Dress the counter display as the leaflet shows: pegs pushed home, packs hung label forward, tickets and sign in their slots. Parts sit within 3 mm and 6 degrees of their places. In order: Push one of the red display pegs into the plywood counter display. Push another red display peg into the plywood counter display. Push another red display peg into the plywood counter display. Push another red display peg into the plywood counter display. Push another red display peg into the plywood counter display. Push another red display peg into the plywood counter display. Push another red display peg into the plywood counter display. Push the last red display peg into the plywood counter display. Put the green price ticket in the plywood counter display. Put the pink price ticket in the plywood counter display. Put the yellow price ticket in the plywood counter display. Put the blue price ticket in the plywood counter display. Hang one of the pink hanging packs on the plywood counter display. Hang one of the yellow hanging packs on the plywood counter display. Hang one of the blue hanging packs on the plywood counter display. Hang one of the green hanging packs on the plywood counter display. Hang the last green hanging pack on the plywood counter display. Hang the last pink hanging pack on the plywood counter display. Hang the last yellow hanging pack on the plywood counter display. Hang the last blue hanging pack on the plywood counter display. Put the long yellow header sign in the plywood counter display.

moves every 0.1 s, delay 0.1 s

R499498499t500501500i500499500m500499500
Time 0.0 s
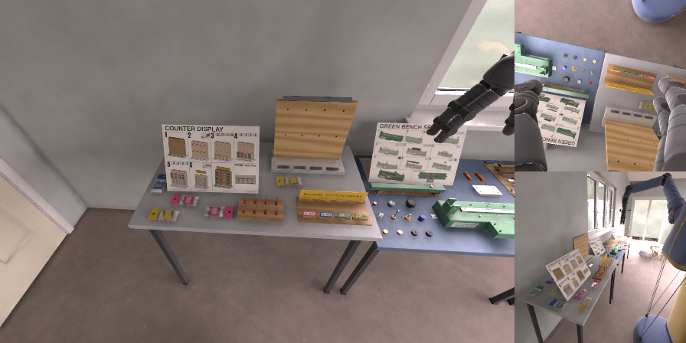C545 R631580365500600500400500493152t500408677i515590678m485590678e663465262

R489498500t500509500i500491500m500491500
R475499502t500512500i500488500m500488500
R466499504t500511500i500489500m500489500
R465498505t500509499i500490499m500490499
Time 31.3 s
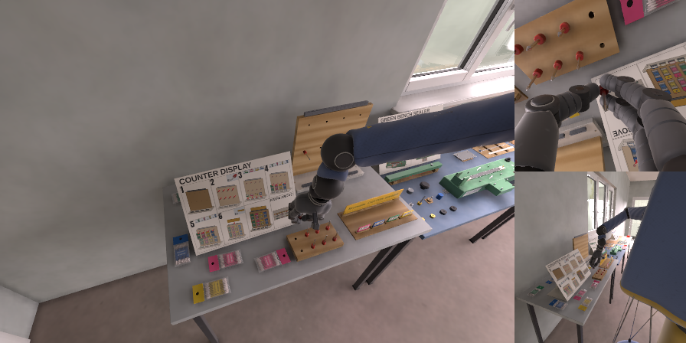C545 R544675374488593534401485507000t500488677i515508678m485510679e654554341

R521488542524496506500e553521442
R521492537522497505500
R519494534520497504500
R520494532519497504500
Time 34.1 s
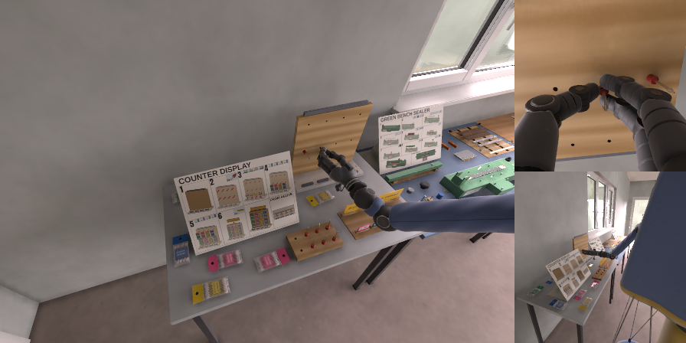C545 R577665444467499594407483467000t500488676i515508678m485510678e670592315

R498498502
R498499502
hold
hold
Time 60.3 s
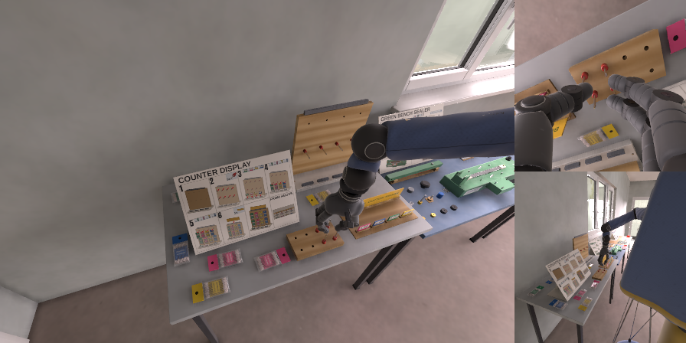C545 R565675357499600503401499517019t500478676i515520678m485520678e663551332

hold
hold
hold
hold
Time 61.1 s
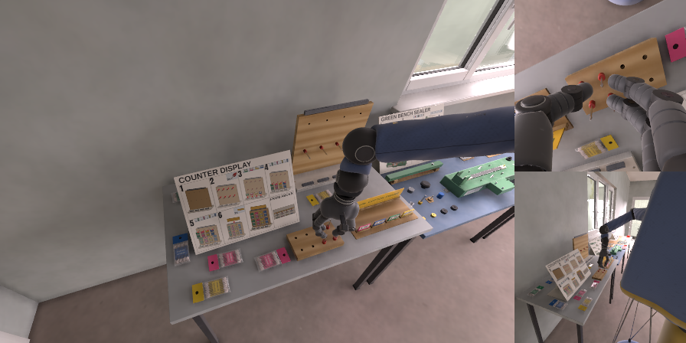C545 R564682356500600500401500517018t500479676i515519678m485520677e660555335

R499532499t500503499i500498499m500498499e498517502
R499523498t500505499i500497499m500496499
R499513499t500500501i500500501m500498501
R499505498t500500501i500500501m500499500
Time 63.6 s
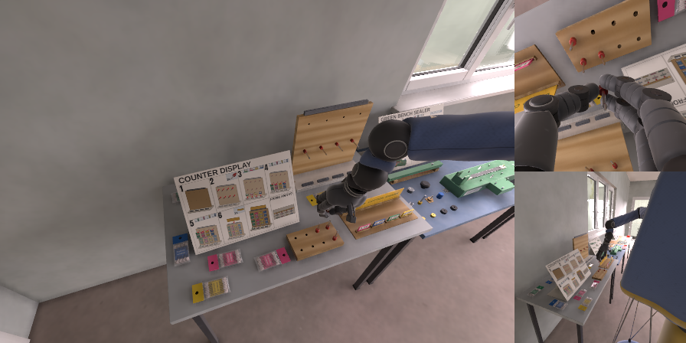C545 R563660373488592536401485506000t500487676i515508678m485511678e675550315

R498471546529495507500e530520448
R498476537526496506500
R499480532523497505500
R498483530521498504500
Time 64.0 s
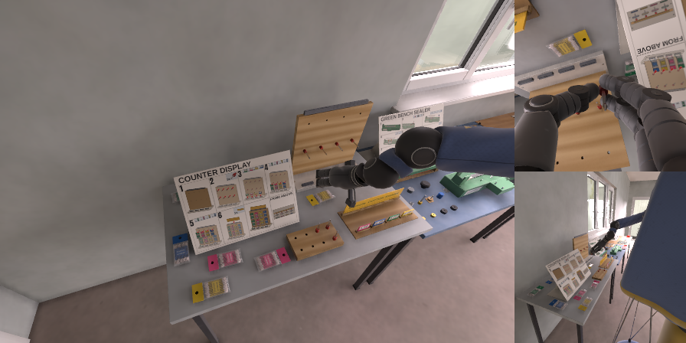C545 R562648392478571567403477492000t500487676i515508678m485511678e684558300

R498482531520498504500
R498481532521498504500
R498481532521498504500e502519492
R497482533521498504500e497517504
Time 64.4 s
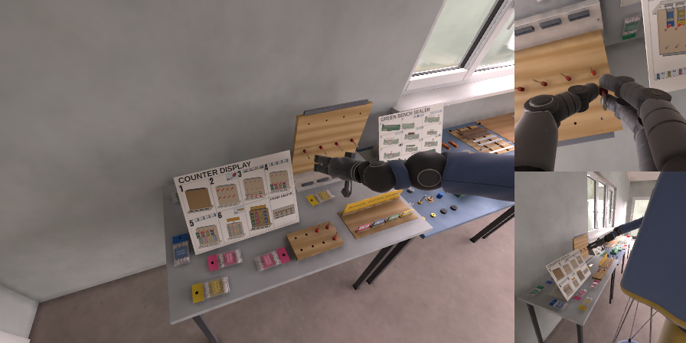C545 R562640407473549583404476483000t500487676i515508678m485511678e686565295

R495483536522498504500e492522513
R495484537523499503500e487529520
R494486537523499503500e482530527
R492492534522500503500e478533531
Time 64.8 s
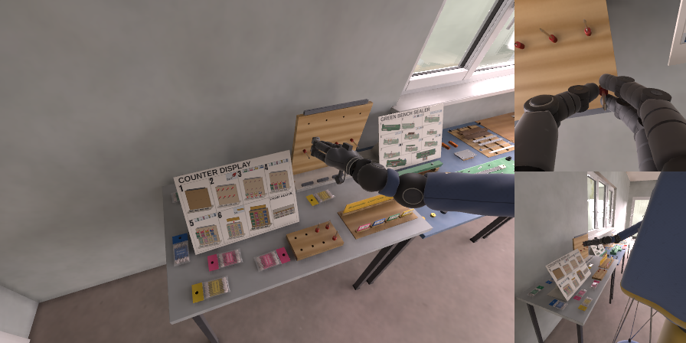C545 R560632423469520593406479473000t500487676i515508678m485511678e681574303

R492497527518500503500e478529529
R495500514510501501500
R498499504504501500500
R498499500
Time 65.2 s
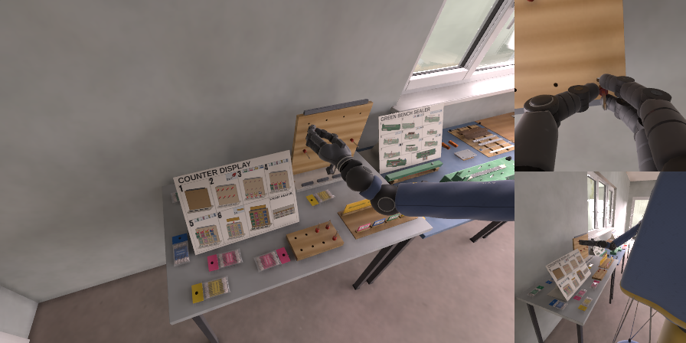C545 R558630433469501595406483469000t500487676i515508678m485511678e675581310

R498499500
R498500500
hold
hold
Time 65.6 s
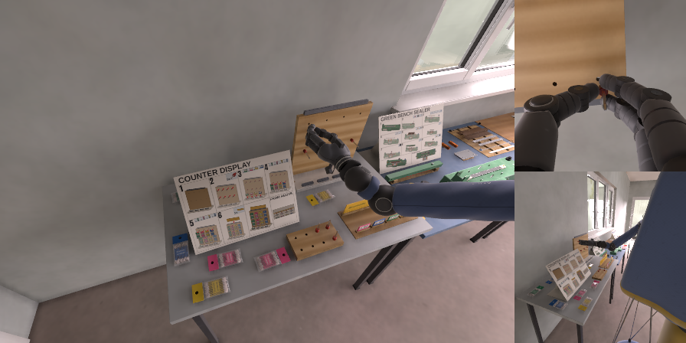C545 R558630433469500595406483469000t500487676i515508678m485511678e675582311

hold
R500499503500499500500
R501500508500497500500
R501500508499497500500
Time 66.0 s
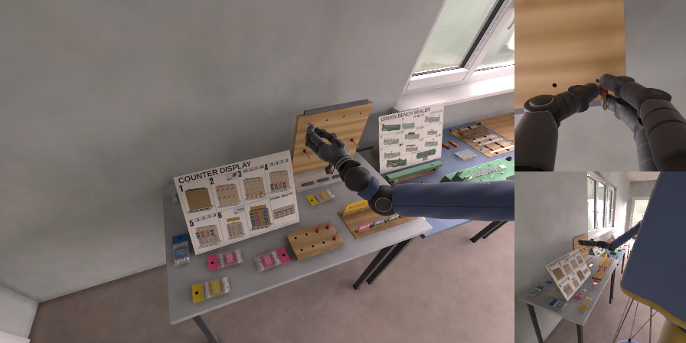C545 R558630435468500595407482468000t500487676i515508678m485511678e675581311

R501499506
R499498504
R497498503
R497498502
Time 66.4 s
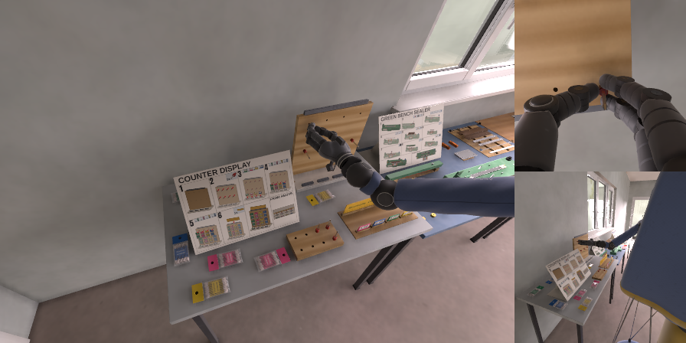C545 R558630438466501594407482467000t500487676i515508678m485511678e675580312

R498498502
hold
hold
hold
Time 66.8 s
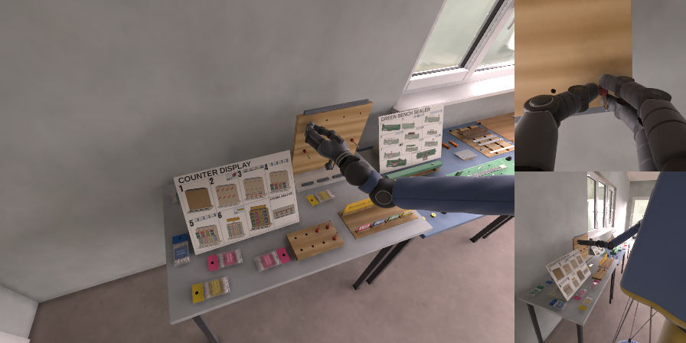C545 R558630439466501594407482467000t500487676i515508678m485511678e675580312

R498499503
R496499507
R495498508
R496498506
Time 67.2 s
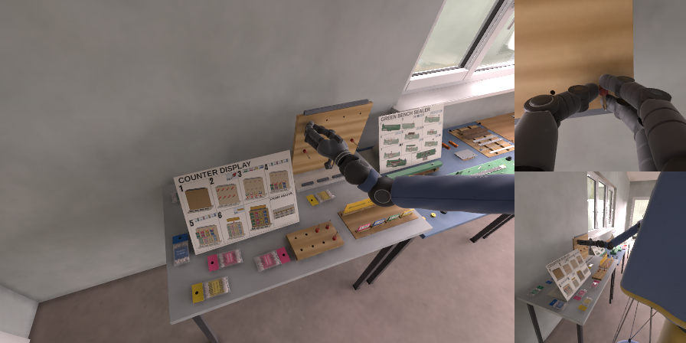C545 R557630441466501594407482467000t500487676i515508678m485511678e673581314

R497498503
hold
hold
Rt500501500i500501500m500498500
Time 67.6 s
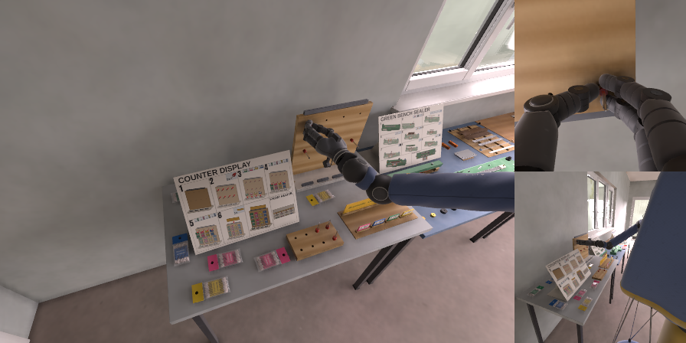C545 R557630442466501594407482467000t500488676i515508678m485511678e673581315

Rt500497500i500505500m500503500
Rt500493500i500511500m500507500
Rt500491501i500512501m500509500
Rt500491501m500509500
Rt500491502m500508501
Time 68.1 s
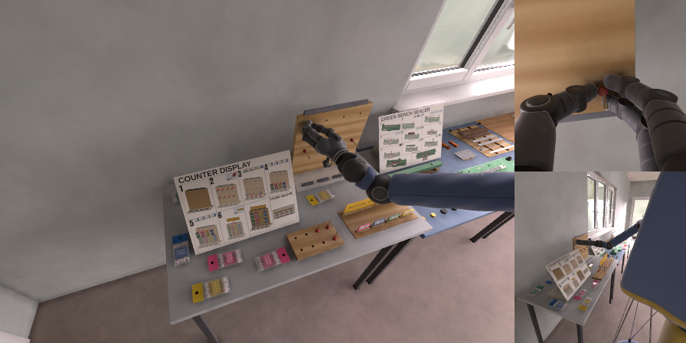C545 R556630442466501594407482467011t500484675i515518678m485516677e673581315

Rt500492502m500506501
Rt500492502i500501500m500502501
R499498499t500493502
R500498497
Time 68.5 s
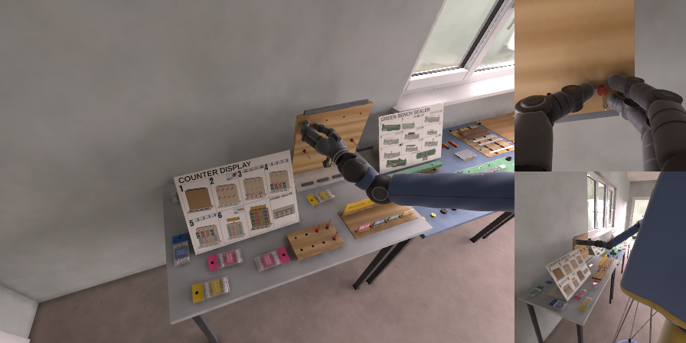C545 R557630442466501594407482467020t500479676i515520678m485522678e673581315

R503498488t500497501i500499500m500499500e506495493
R508498475t500504499i500497499m500496499
R511498464497500499500t500509497i500495498m500494498
R512499459491500498500t500503500i500501500m500499500
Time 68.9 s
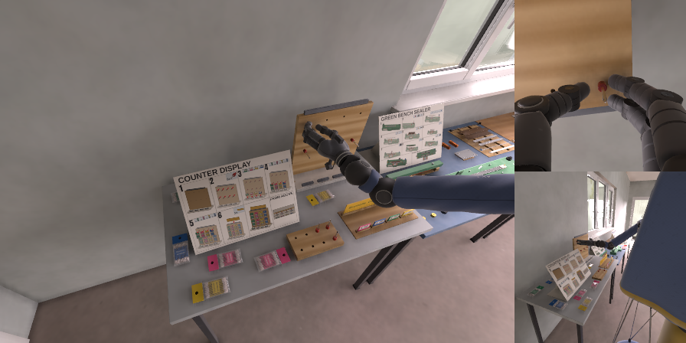C545 R559630435466502594407482467021t500476677i515519678m485520678e678579307

R509503460485500498500
R503510463481500497500t500498501i500503501e519475469
R500514466479500497500e514473477
R499517467478501497500
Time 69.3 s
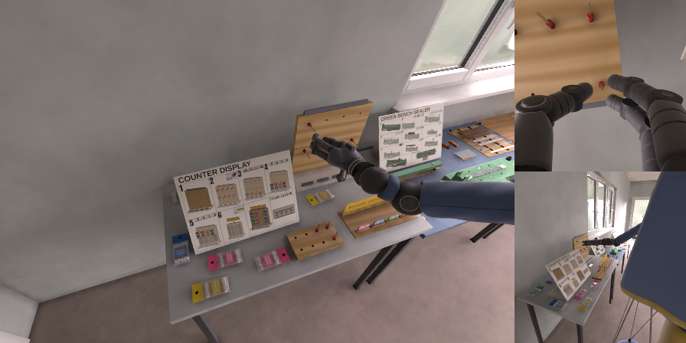C545 R562634419467524591407478472019t500478677i515520678m485520678e685570296

R498519467477501496500
R497520467477501496500
R498520469478502496500
R498521470478503495500
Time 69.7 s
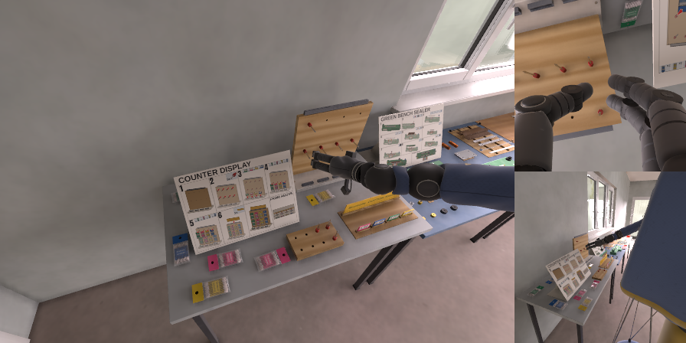C545 R562644405470553580405474482019t500478676i515520678m485520678e686563294

R498521471477503495500
R498520471476503495500e484480534
R497524466473504493500e475478546
R497528460470505492500e469478553
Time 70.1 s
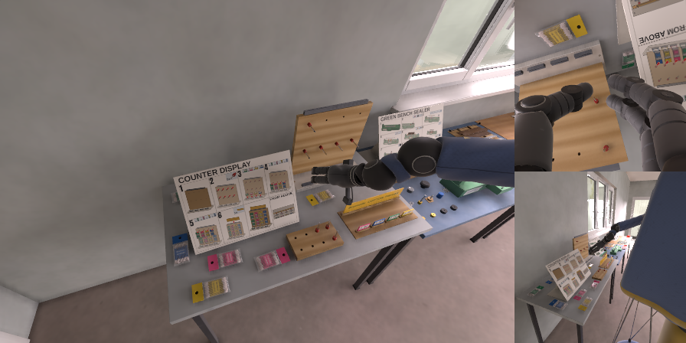C545 R561654391477577560403476494019t500478676i515520678m485520678e680555308

R497532457468507490500
R497535457467508489500
R497533467469507489500
R497530480473506490500
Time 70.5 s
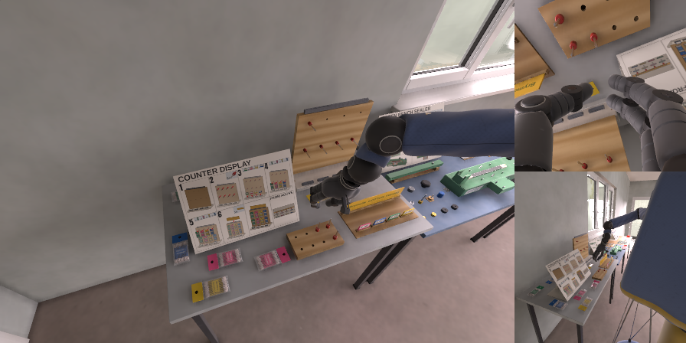C545 R561668372491597521401489511019t500478676i515520678m485520678e664550330

R498519490482504493500
R499507496491502496500
hold
hold
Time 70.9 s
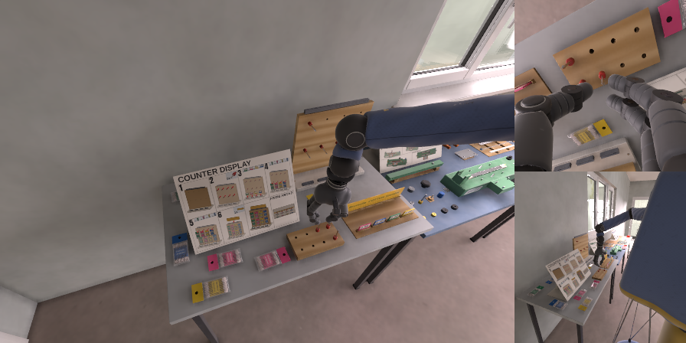C545 R561675368499600500402499517019t500478676i515520678m485520678e657551338

R498512499t500501500i500498500m500498500e496505504
R497527499t500502499m500498499e496513505
R497534499t500505499i500496499m500495499
R499534499t500501500i500499500m500498500
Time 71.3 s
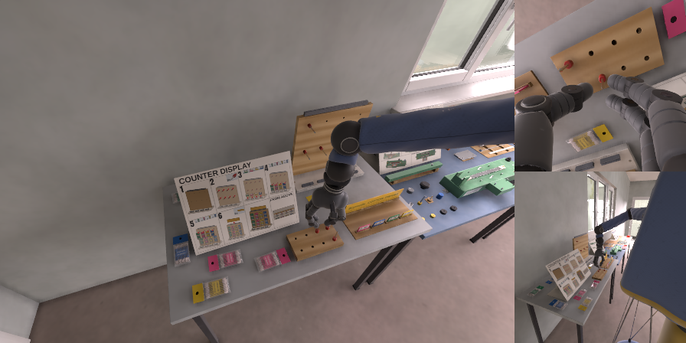C545 R560686368500600499402500517016t500479676i515518678m485518678e654558341

R500523499t500503499i500498499m500497499
R499513498t500499501i500501501m500502501
R499505499m500502500
hold
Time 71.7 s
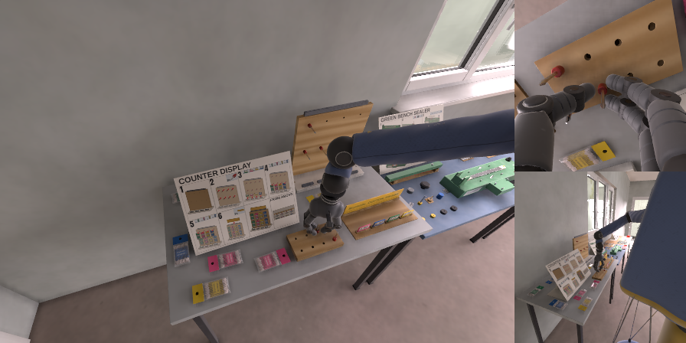C545 R560695368500600499402500517013t500482676i515517678m485517678e653562341

hold
Rt500504500i500495500m500496500
Rt500505500i500494500
Rt500505500
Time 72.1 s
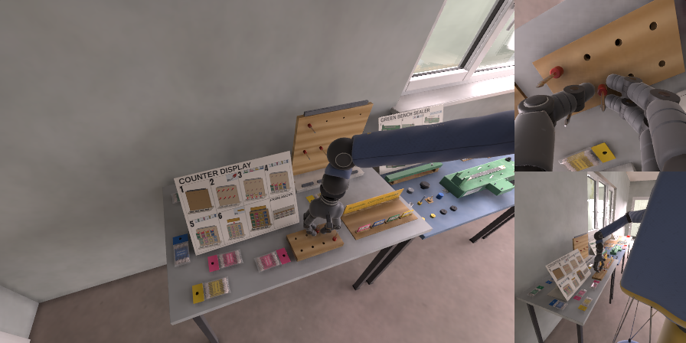C545 R560695368500600500402500517009t500483677i515515679m485516678e653562341

Rt500505500i500494500m500495500
Rt500505500i500494500m500495500
Rt500505500m500495500
Rt500502499i500499499m500499499
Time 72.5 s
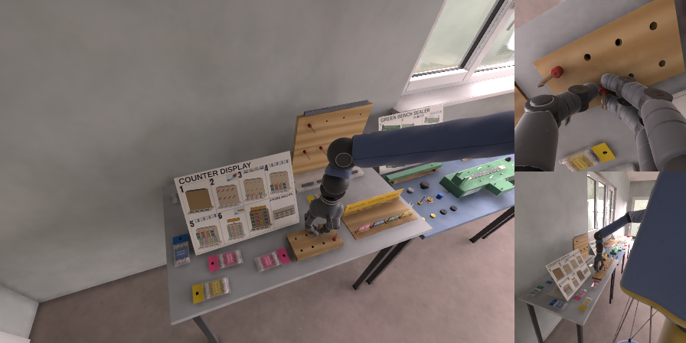C545 R560695368500600500402500517001t500487677i515509679m485512679e653562341

Rt500502498i500499498m500498498
R499497499i500500499
R499486499t500504499i500498500m500496499e502492498
R499474499502500500500i500498500e507484495
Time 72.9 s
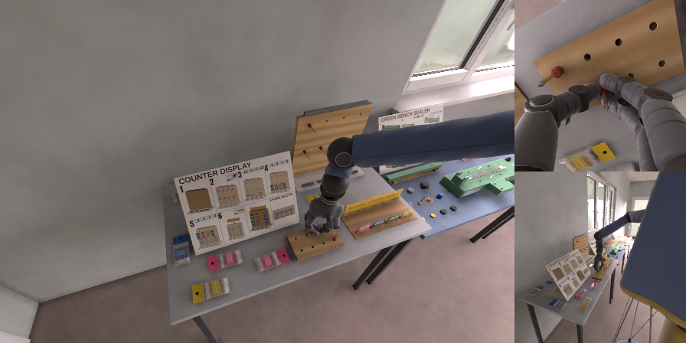C545 R560693368500600500402500517001t500488676i515509678m485513678e653561341

R500468502508499502500
R503468506515497505500
R507466515520496506500
R509464525522495507500
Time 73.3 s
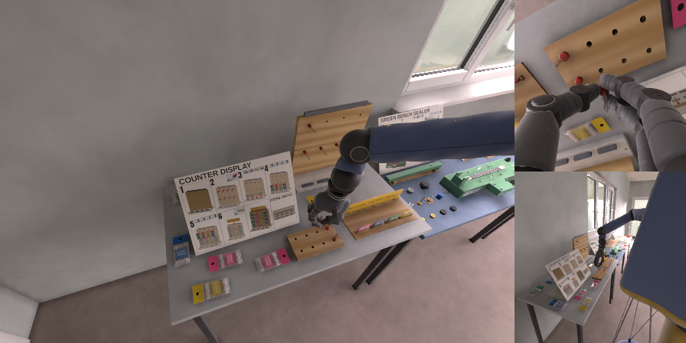C545 R562680372494598519401492513000t500488677i515508678m485513678e664556331

R510463535524495507500
R512462542526495507500e541504442
R512462544528495507500e539507438
R513463543528496506500
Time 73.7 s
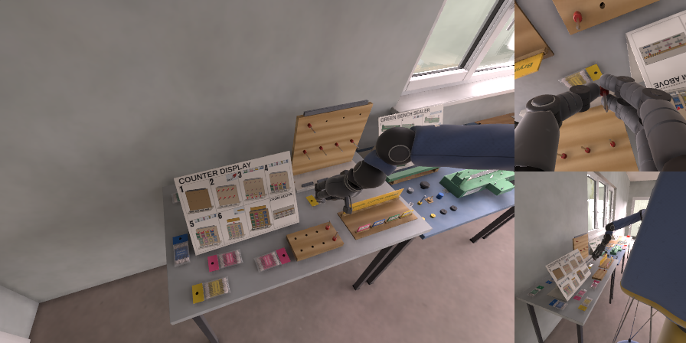C545 R566663390482584552402480500000t500488677i515508678m485513678e679556309

R513465541527496505500
R512469538525496505500
R512469538525497505500
R512469538525497505500
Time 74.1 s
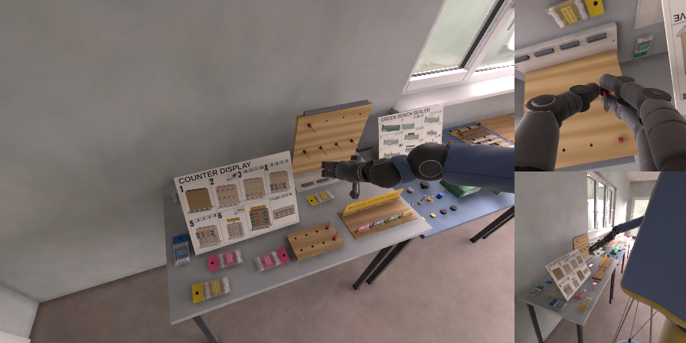C545 R572649409475559577404476487000t500488677i515508678m485513678e687562292

R512469539526498505500e505511486
R511470541527498504500
R509472543527498504500
R506478542526499504500
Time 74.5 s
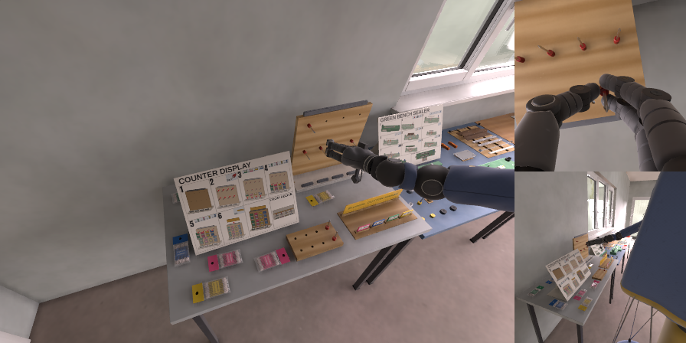C545 R577635427470527591406478475000t500488677i515508678m485513678e687567291

R501485537525500504500
R497492527520500503500e481524533
R496497514511500501500e488514520
R497498504e494507509
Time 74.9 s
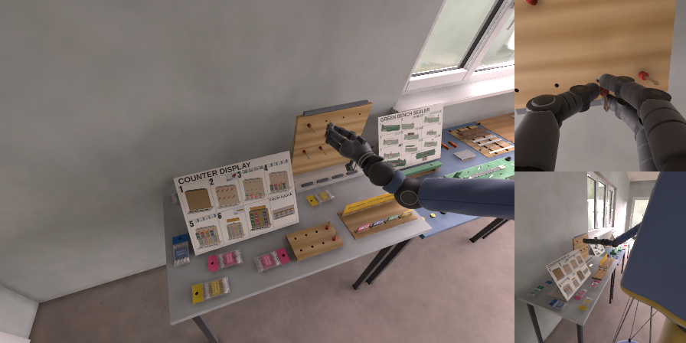C545 R577631439468502595407482469000t500488677i515508678m485513678e682575301

R498498500
hold
R498499501
hold
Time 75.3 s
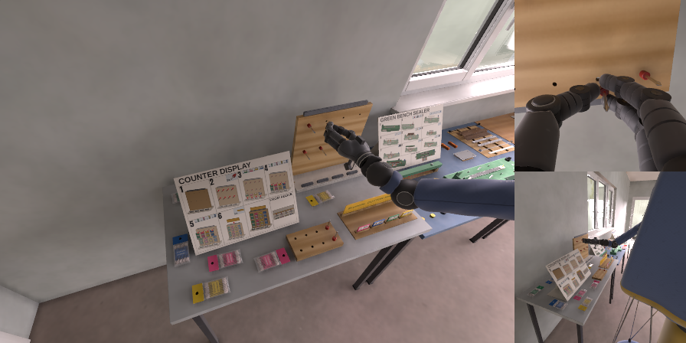C545 R577631440468501595407483469000t500488677i515508678m485513678e681575303

R499499499501500500500
hold
hold
R500499504500499500500
